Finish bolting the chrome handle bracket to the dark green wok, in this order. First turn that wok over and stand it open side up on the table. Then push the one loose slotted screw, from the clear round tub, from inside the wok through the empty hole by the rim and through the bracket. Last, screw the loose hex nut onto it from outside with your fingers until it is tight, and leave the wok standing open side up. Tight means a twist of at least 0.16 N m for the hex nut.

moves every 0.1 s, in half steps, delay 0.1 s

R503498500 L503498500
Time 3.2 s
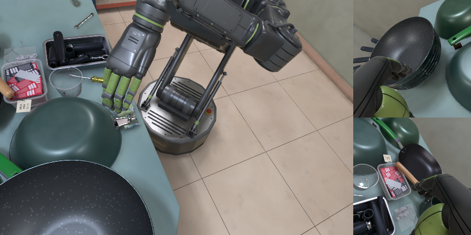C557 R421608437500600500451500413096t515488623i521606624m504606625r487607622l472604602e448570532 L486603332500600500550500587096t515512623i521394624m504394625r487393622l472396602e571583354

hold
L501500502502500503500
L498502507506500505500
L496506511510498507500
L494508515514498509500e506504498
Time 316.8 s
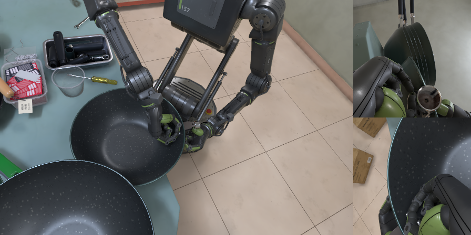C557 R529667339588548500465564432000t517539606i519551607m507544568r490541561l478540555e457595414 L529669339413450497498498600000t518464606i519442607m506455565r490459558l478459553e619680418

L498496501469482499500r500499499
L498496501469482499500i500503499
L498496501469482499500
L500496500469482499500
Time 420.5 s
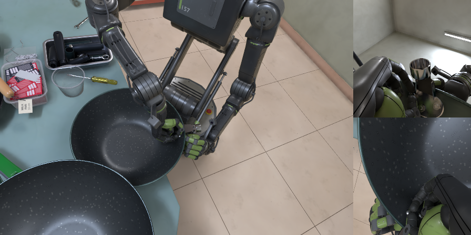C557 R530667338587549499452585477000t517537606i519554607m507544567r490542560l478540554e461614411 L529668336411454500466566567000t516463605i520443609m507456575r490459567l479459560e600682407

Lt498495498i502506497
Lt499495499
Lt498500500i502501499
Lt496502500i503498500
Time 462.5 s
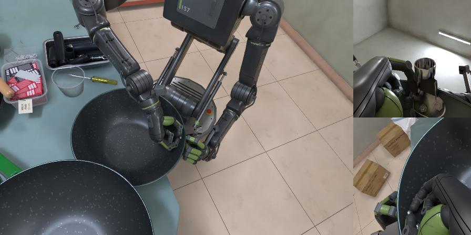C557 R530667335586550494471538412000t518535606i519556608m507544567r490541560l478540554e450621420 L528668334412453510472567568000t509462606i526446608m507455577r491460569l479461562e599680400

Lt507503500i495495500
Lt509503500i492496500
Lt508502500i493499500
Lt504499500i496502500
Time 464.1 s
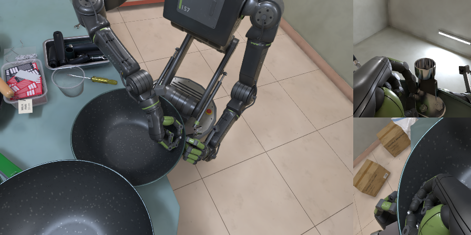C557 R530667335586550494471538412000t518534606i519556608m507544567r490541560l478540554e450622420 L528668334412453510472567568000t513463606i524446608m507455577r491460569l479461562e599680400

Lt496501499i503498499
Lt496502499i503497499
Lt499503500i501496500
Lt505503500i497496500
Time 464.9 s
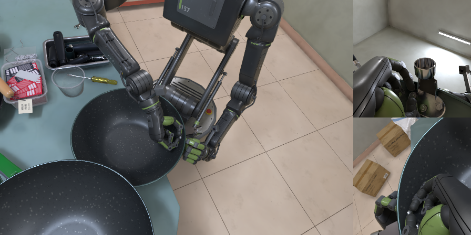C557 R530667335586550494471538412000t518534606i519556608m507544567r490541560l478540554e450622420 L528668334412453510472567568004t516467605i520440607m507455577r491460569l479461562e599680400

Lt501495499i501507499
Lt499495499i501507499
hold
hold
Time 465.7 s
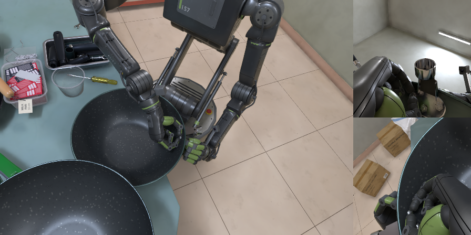C557 R530667335586550494471538412000t518534606i519556608m507544567r490541560l478540554e450622420 L529668334412453510472567568001t517465606i519444608m507455577r491460569l479461562e599680400

Lt499495498
L497496502t499496498
Lt499500500i500501499
Lt499501499i501498499
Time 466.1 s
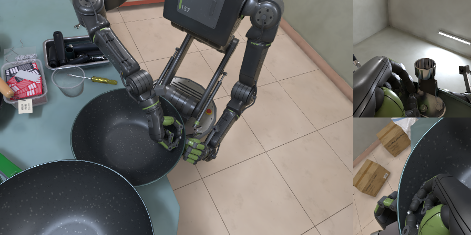C557 R530667335586550494471538412000t518535606i519556608m507544567r490541560l478540554e450622420 L529668334412453510472567568000t515464606i520444608m507455577r491460569l479461562e599680400

Lt499502499i502496499
Li501496500
Lt501502500i499498500
Lt503501500i497499500
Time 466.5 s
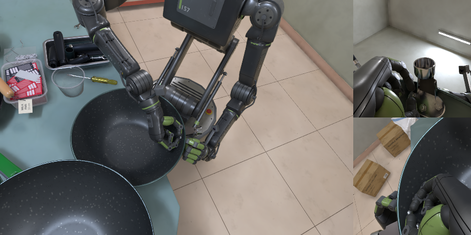C557 R530667335586550494471539412000t518535606i519556608m507544567r490541560l478540554e450622420 L528667334412453510472567568003t514466605i522441607m507455577r491460569l479461562e599680400

Lt504501500i497499500
Lt503500500i498500500
Lt501498500i499503500
Lt500496500i500506500
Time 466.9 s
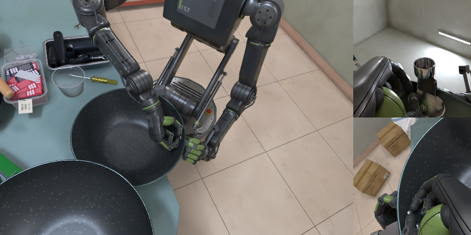C557 R530667335586550494472539412000t518535606i519556608m507544567r490541560l478540554e450622420 L528667334412453510472567568004t518467605i518440607m507455577r491460569l479461562e599680400

Lt500495499i501507499
Lt499496499
hold
hold
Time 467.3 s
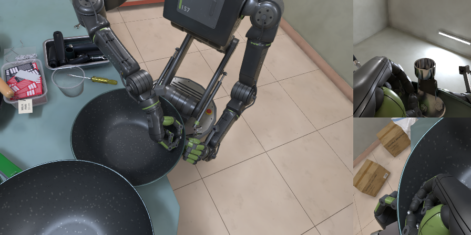C557 R530667335586550494472538412000t518535606i519556608m507544567r490541560l478540554e450622420 L528667334412453510472567568000t518465606i519444608m507455577r491460569l479461562e599680400

hold
hold
hold
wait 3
Lt499500500i500500499
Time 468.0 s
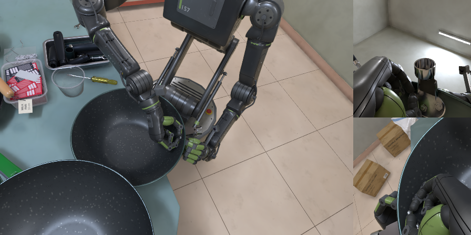C557 R530667335586550494471539412000t518535606i519556608m507544567r490541560l478540554e450622420 L528667334412453510472567568000t518465606i519444608m507455577r491460569l479461562e599680400

Lt499502500i500497500
Li501496500
Lt500502500i500497500
Lt501501499
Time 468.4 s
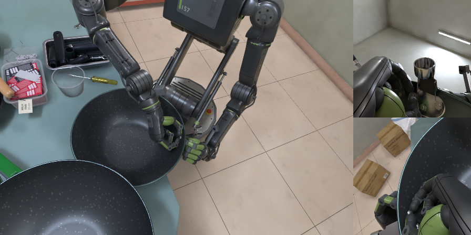C557 R530667335586550494472539412000t518535606i519556608m507544567r490541560l478540554e450622420 L528667334412453510472567568003t517466606i519441607m507455577r491460569l479461562e599680400

Li499499500
Lt501501500
Lt501499500i500501500
Lt500497500i500505500
Lt500495499i501507499
Lt499495499i501507499
hold
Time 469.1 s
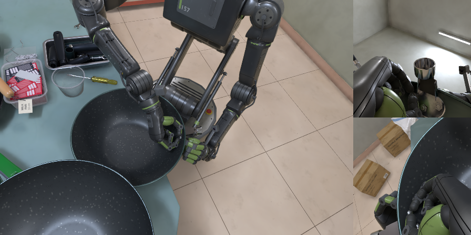C557 R530667335586550494472539412000t518535606i519556608m507544567r490541560l478540554e450622420 L528667334412453510472567568001t518465605i519443607m507455577r491460569l479461562e599680400

hold
hold
hold
hold
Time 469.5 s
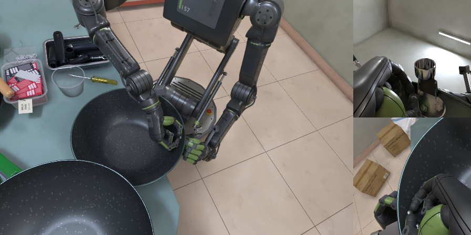C557 R530667335586550494472538412000t518535606i519556608m507544567r490541560l478540554e450622420 L529667334412453510471567568000t518465606i519444608m507455577r491460569l479461562e599680400

hold
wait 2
Li500504498
Lt500498499i500501499
Lt500501499i500497499
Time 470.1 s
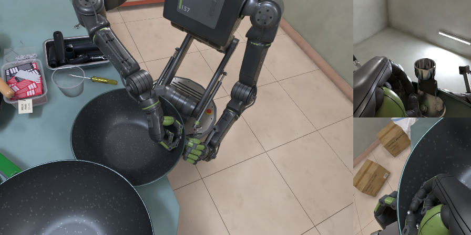C557 R530667335586550494471539412000t518535606i519556608m507544567r490541560l478540554e450622420 L529667334412453510472567568000t518465606i519444608m507455577r491460569l479461562e599680400

Lt500502499i500496499
hold
hold
hold
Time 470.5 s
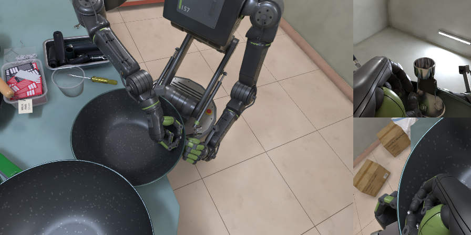C557 R530667335586550494472539412000t518535606i519556608m507544567r490541560l478540554e450622420 L528667334412453510472567568004t518467605i519440607m507455577r491460569l479461562e599680400

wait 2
Lt500501501i500499501m500501498r500500498l500500498
Lt500502502i499498501r499499497
Lt500498502i500503501m500501497l500500498
Lt500496501i500504501
Lt500495500i500505501
Lt500500499i500501500
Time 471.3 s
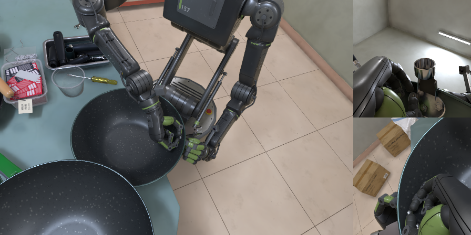C557 R530667335586550494471539412000t518535606i519556608m507544567r490541560l478540554e450622420 L528667334412453510471567568002t518466607i518441608m507456574r490460566l479461560e599680400

Lt500499498i500502498m500500499r500500499l500500499
Lm500500497r500500497l500500497
Lt500498499i500503499
Lm500500497r500500497l501500497
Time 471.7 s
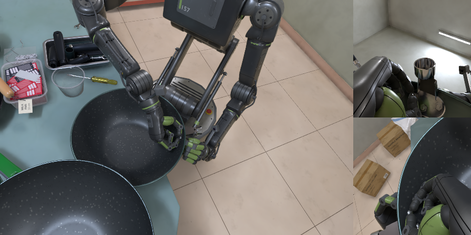C557 R530667335586550494472539412000t518535606i519556608m507544567r490541560l478540554e450622420 L528667334412453510472567568000t517465606i519443607m507456573r490460565l479461559e599680400

Lm500500497r500500497l501499498
Lm500500497l500499498
Lr500499498
Lm500500498
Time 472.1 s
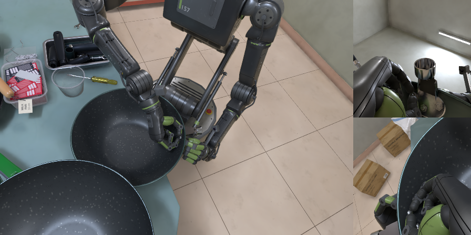C557 R530667335586550494472539412000t518535606i519556608m507544567r490541560l478540554e450622420 L528667334412453510472567568000t517465606i519444608m507456568r490459561l478460555e599680400

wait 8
Li500501499m500500501r500500501l500500501
Lt500502500i500496500m500500502r500500502l500500502
Lt500503500i500495500m500500503r500500503
Lm500500503l500500502
Lt501501500m500500503r500500502l501500502
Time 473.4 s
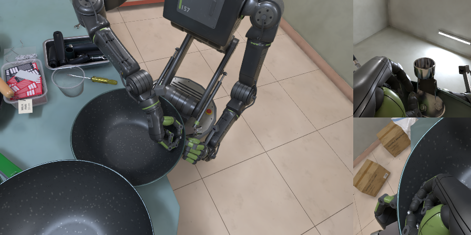C557 R530667335586550494472539412000t518535606i519556608m507544567r490541560l478540554e450622420 L528667334412453510472567568003t517467606i519440607m507456569r490459563l478460557e599680400

Lr500500502
Li499500500m500500502l500500502
Lt501499500i500502500r500500502
Lt500497499i500505499
Lt500494499i501507499
Lt499495499i501506499m500499501
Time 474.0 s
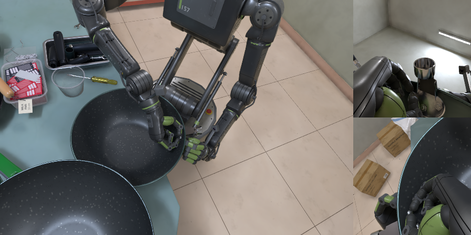C557 R530667335586550494472539412000t518535606i519556608m507544567r490541560l478540554e450622420 L528667334412453510472567568001t518465605i519442607m507456573r490459566l478460559e599680400

hold
Lt498496499r500500501l501500501
Li502504498
Lt497496498i503505498
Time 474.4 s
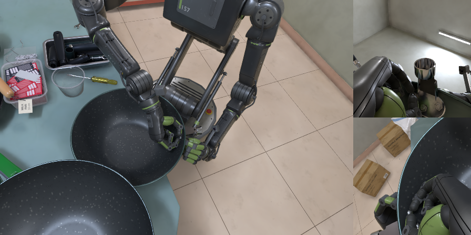C557 R530667335586550494472538412000t518535606i519556608m507544567r490541560l478540554e450622420 L528668334412453510472567568000t517464606i519443608m507456574r490459567l478460560e599680400

Lt497495498m500500501
Lt497495498i502505498
Lt497494498i501506498
hold
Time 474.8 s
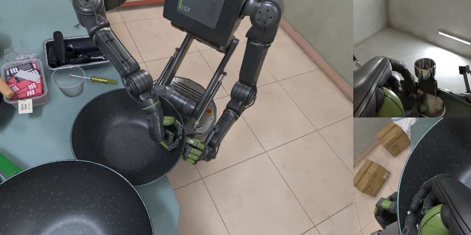C557 R530667335586550494472539412000t518535606i519556608m507544567r490541560l478540554e450622420 L528668334412453510472567568000t513463606i524445608m507456574r490459567l479460560e599680400

Lt498498500i502502500
Lt497501500i503499500
Lt496503500i503497500
Lt499503500i501496500
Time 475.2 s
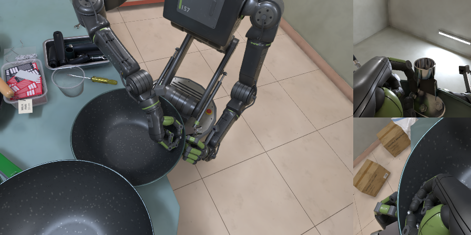C557 R530667335586550494472539412000t518535606i519556608m507544567r490541560l478540554e450622420 L528667334412453510472567568000t509463606i526446607m507456574r490459567l479460560e599680400

Lt504503500i497494501
Lt508503500i493495501
Lt509502499i492496500
Lt506500500i495500500
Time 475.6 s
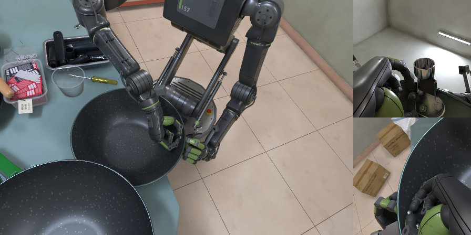C557 R530667335586550494471538412000t518535606i519556608m507544567r490541560l478540554e450622420 L528667334412453510472567568004t514467606i522440608m507456574r490459567l479460560e599680400

Lt503498499i498503499
Lt501495499i501506499
Lt500495499i501507499
Lt499496499
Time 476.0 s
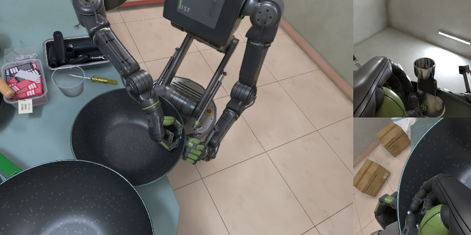C557 R530667335586550494472539412000t518535606i519556608m507544567r490541560l478540554e450622420 L528667334412453510472567568001t518465605i519443607m507456574r490459567l479460560e599680400

hold
Lt498495498i502504498
Lt497495498i502505498
Lt497494498i503505498
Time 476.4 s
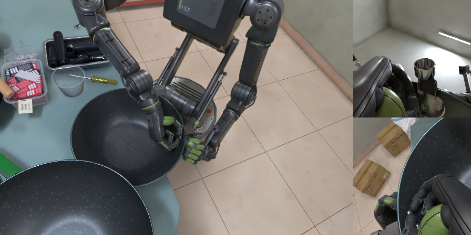C557 R530667335586550494471538412000t518535606i519556608m507544567r490541560l478540554e450622420 L528667334412453510472567568000t517465606i520443608m507456574r490459567l479460560e599680400

Lt497494499
Lt498494499i502505498
Lt498494499i501506498
hold
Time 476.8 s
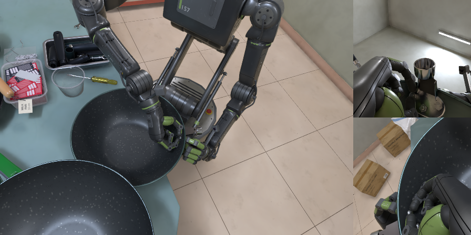C557 R530667335586550494472539412000t518535606i519556608m507544567r490541560l478540554e450622420 L528668334412453510472567568000t512463606i524444608m507456574r490459567l479460560e599680400

Lt497500499i502500499
Lt496503500i503497500
Lt498503500i503496500
Lt502503500i499495501
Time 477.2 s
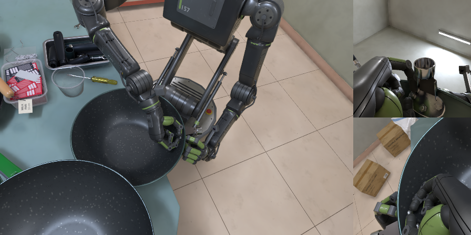C557 R530667335586550494472539412000t518535606i519556608m507544567r490541560l478540554e450622420 L528667334412453510472567568000t508463606i526445607m507456574r490459567l479460560e599680400

Lt507503499i495495500
Lt509503499i492496500
Lt507501500
Lt504499500i497502500
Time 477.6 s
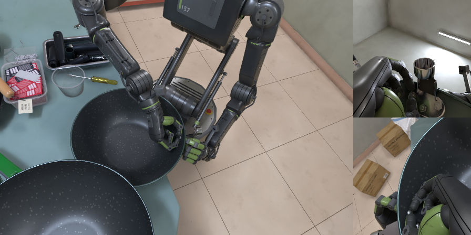C557 R530667335586550494472539412000t518535606i519556608m507544567r490541560l478540554e450622420 L528667334412453510472567568004t516467605i520439607m507456574r490459567l479460560e599680400

Lt501497500i499506500
Lt500495499i500507499
Lt499495499
hold
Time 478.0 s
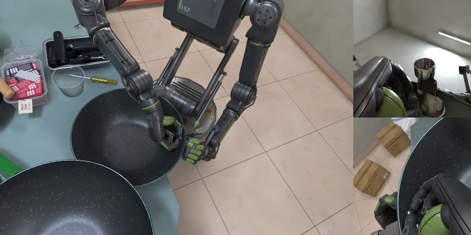C557 R530667335586550494472539412000t518535606i519556608m507544567r490541560l478540554e450622420 L528667334412453510472567568001t518465606i518443608m507456574r490459567l479460560e599680400

Lt498495498i501504498
Li502505498
Lt497495498i503505498
Lt497495498i503506498
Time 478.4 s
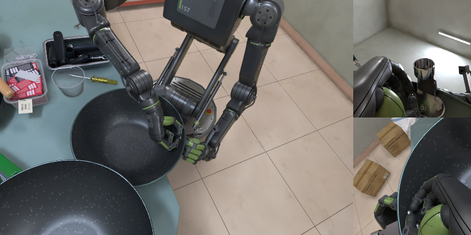C557 R530667335586550494472538412000t518535606i519556608m507544567r490541560l478540554e450622420 L528667334412453510472567568000t516464606i520443608m507456574r490459567l479460560e599680400

Lt497494499i502506498
Li501506498
Li501505498
Lt498499499i502501499
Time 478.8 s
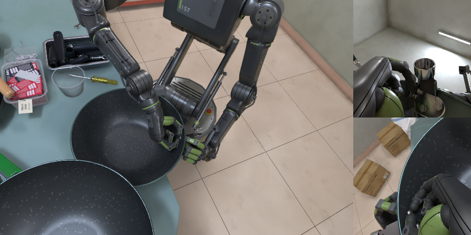C557 R530667335586550494472539412000t518535606i519556608m507544567r490541560l478540554e450622420 L528668334412453510472567568000t512463606i524445608m507456574r490459567l479460560e599680400

Lt496502499i503498499
Li503497500
Lt500503500i501496500
Lt505503500i496495500
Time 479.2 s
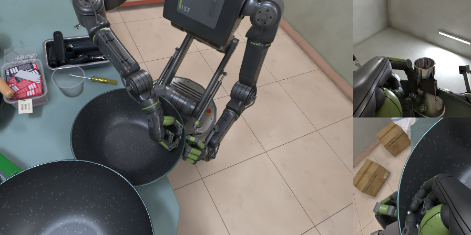C557 R530667335586550494472539412000t518535606i519556608m507544567r490541560l478540554e450622420 L528667334412453510472567568000t508464605i527444607m507456574r490459567l479460560e599680400

Lt509503500i493495500
Lt508502500i492497500
Lt505500500i495501500
Lt502498500i498504500
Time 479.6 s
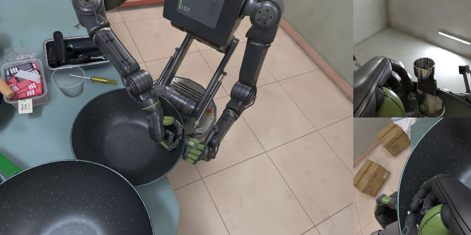C557 R530667335586550494472539412000t518535606i519556608m507544567r490541560l478540554e450622420 L528667334412453510472567568004t517467605i519439607m507456574r490459567l479460560e599680400

Lt501495499i501507499
Lt500495499i501507499
Lt499496499
hold
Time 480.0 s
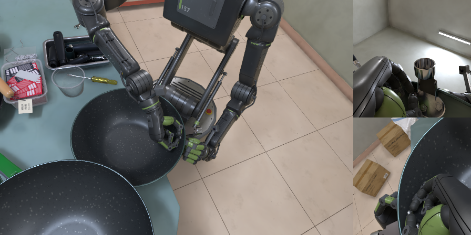C557 R530667335586550494472539412000t518535606i519556608m507544567r490541560l478540554e450622420 L528667334412453510472567568001t518465606i519443608m507456574r490459567l479460560e599680400

Lt498495498i502504498
Lt497495498i503505498
Lt497494498i503505498
Lt497494498i502505498
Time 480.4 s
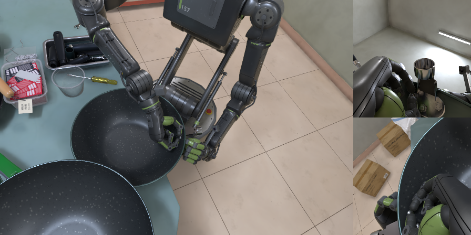C557 R530667335586550494472539412000t518535606i519556608m507544567r490541560l478540554e450622420 L528667334412453510472567568000t515464606i521444608m507456574r490459567l479460560e599680400

Li501505498
Lt499494499
Lt498498500i502502500
Lt496500500i503500500
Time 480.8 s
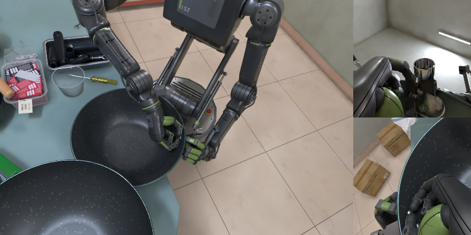C557 R530667335586550494471539412000t518535606i519556608m507544567r490541560l478540554e450622420 L528668334412453510472567568000t511463606i524445608m507456574r490459567l479460560e599680400

Lt496502499i504498499
Lt498503499i502496499
Lt503503500i498495500
Lt508503500i494495500
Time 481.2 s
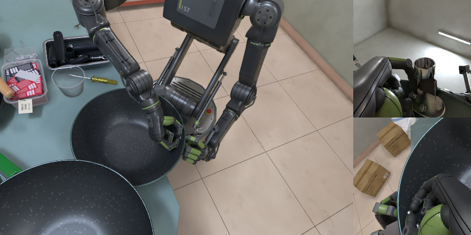C557 R530667335586550494472539412000t518535606i519556608m507544567r490541560l478540554e450622420 L528667334412453510472567568000t508464605i527443607m507456574r490459567l479460560e599680400

Lt509503500i491497500
Lt507501500i494499500
Lt503499500i497503500
Lt501496499i500506499
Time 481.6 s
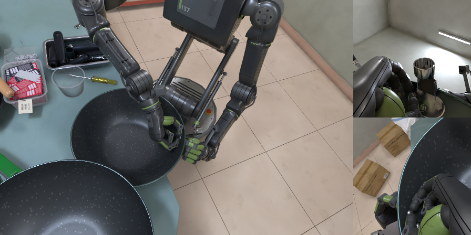C557 R530667335586550494472538412000t518535606i519556608m507544567r490541560l478540554e450622420 L528667334412453510472567568004t518467605i518439607m507456574r490459567l479460560e599680400

Lt500494499i501507499
Lt499495499
hold
Lt498496498i501505498
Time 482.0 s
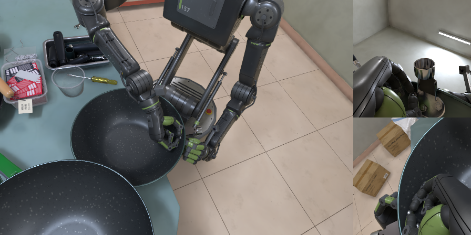C557 R530667335586550494471538412000t518535606i519556608m507544567r490541560l478540554e450622420 L528668334412453510472567568001t518465606i519443608m507456574r490459567l479460560e599680400

Lt497495498i502505498
Lt497495498i503505498
Lt497494498i503506498
Li502506498
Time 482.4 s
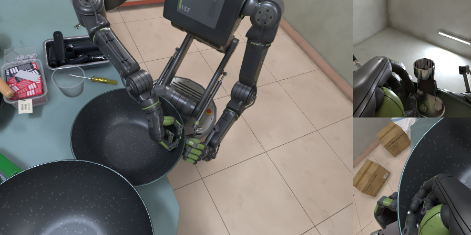C557 R530667335586550494471538412000t518535606i519556608m507544567r490541560l478540554e450622420 L528667334412453510472567568000t514464606i521444608m507456574r490459567l479460560e599680400

Lt498494498i501505498
Li500505498
Lt497499500i502501500
Lt496502500i504498500
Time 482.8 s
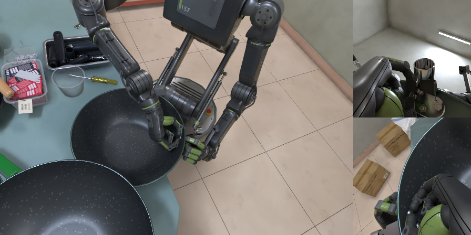C557 R530667335586550494471538412000t518535606i519556608m507544567r490541560l478540554e450622420 L528667334412453510472567568000t511463606i524445608m507456574r490459567l479460560e599680400

hold
Lt501503500i500495500
Lt506503499i495495500
Lt509503499i492495500
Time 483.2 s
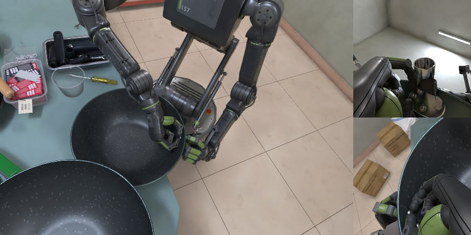C557 R530667335587550494472539412000t518535606i519556608m507544567r490541560l478540554e450622420 L528667334412453510472567568001t509465606i526442607m507456574r490459567l479460560e599680400

Lt508501500i493498500
Lt505499500i496501500
Lt502497500i499505500
Lt500495499i500507499
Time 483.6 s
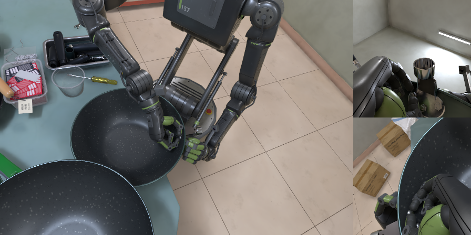C557 R530667335586550494471538412000t518535606i519556608m507544567r490541560l478540554e450622420 L528667334412453510472567568003t518466606i518440607m507456574r490459567l479460560e599680400

Lt499495499i501506499
hold
Lt498496498i501505498
Li502505498
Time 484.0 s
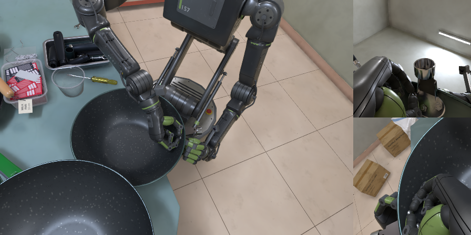C557 R530667335586550494471538412000t518535606i519556608m507544567r490541560l478540554e450622420 L528668334412453510472567568000t518465606i519443608m507456574r490459567l479460560e599680400

Lt497495498i503505498
Lt497495498
Lt497494499i502506498
hold
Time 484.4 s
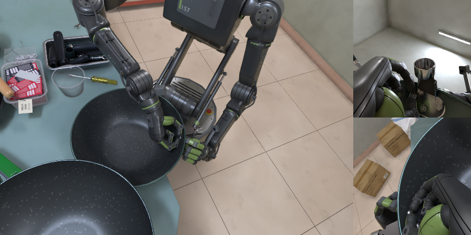C557 R530667335586550494471538412000t518535606i519556608m507544567r490541560l478540554e450622420 L528667334412453510472567568000t514464606i522444608m507456574r490459567l479460560e599680400

Lt499494498i501506498
Lt498499499i502502499
Lt496501499i503499499
Lt495502499i503497499
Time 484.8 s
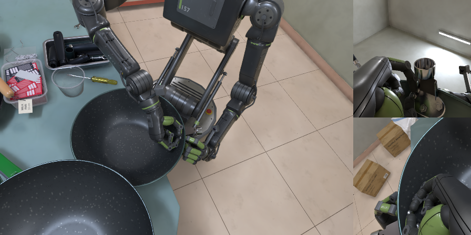C557 R530667335586550494471539412000t518535606i519556608m507544567r490541560l478540554e450622420 L528667334412453510472567568000t511462606i525446608m507456574r490459567l479460560e599680400

Lt498503500i501496500
Lt504503500i497495501
Lt509503500i493496501
Lt510502500i492497500
